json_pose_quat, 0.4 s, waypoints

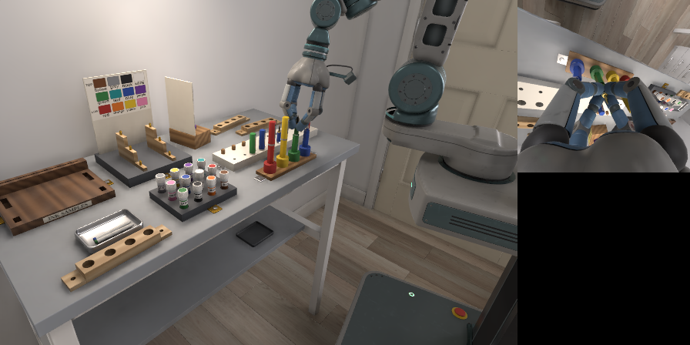R 473 91 112, 6 25 -97, 58 78 24, 6, tips 0 -12 156, 14 0 157, 0 13 157, -11 0 157. Base. Camera 173 850 408, 41 -77 -48, -87 -49 4
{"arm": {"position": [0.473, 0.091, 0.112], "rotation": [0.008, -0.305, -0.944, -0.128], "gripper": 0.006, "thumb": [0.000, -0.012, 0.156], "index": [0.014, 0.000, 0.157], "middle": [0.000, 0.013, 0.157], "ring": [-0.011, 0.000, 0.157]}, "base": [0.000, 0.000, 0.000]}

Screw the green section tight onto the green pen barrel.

{"arm": {"position": [0.472, 0.092, 0.112], "rotation": [0.064, -0.671, -0.730, -0.113], "gripper": 0.000, "thumb": [0.000, -0.001, 0.150], "index": [-0.002, 0.000, 0.147], "middle": [0.000, -0.005, 0.146], "ring": [0.005, 0.000, 0.148]}}
